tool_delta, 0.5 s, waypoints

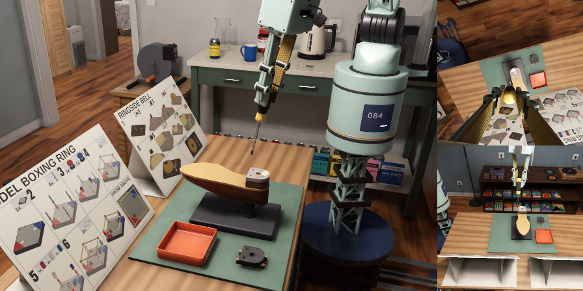R 125 313 946, -17 98 6, -63 -6 -77, 32. Base. Camera 1505, 0 43 90, 100 -1 0

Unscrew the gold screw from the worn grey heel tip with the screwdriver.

R502527505515515601468
